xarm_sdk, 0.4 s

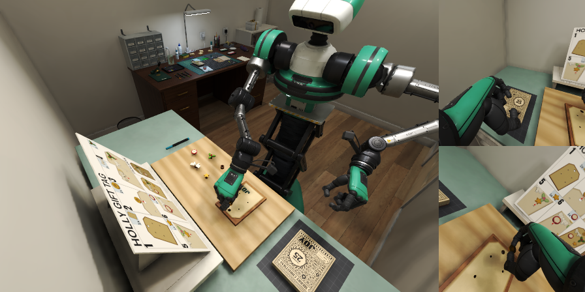R 641 51 922, 6 0 -100, 100 5 6, 5, tips 18 32 107, 18 60 108, 7 44 64, -10 42 57, -22 41 52. L 490 304 1020, 50 -42 -76, -79 -57 -20, 14, tips 17 -26 106, 17 -68 108, 7 -43 74, -10 -40 66, -21 -39 60. Base. Camera 953 272 1543, -56 -48 -67, -65 76 0
right.set_servo_cartesian([641.1, 51.3, 921.6, 176.5, 0.4, 93.0])
right.set_gripper_position(46)
right.move_thumb(17.8, 32.0, 106.5)
right.move_index(18.0, 60.1, 108.1)
right.move_middle(6.8, 44.2, 64.3)
right.move_ring(-10.5, 41.8, 57.1)
right.move_little(-21.8, 41.5, 52.0)
left.set_servo_cartesian([490.0, 303.7, 1020.3, -164.9, -38.4, -63.6])
left.set_gripper_position(125)
left.move_thumb(17.0, -26.3, 106.1)
left.move_index(17.4, -67.5, 108.2)
left.move_middle(6.5, -43.3, 74.0)
left.move_ring(-9.6, -39.9, 65.8)
left.move_little(-21.4, -38.7, 59.5)
base.move(0.0, 0.0, 0.0)

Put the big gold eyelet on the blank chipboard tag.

right.set_servo_cartesian([642.3, 53.5, 895.7, 176.6, 0.4, 93.0])
right.set_gripper_position(0)
right.move_thumb(17.4, 33.8, 105.3)
right.move_index(18.8, 55.6, 106.1)
right.move_middle(6.7, 44.2, 64.2)
right.move_ring(-10.7, 42.0, 57.0)
right.move_little(-21.1, 40.6, 52.5)
left.set_servo_cartesian([490.0, 303.5, 1020.4, -164.9, -38.4, -63.6])
left.set_gripper_position(128)
left.move_thumb(16.7, -25.5, 106.7)
left.move_middle(6.5, -43.3, 74.1)
left.move_ring(-9.7, -39.8, 65.7)
left.move_little(-21.4, -38.5, 59.6)
base.move(-0.1, 0.0, 0.0)
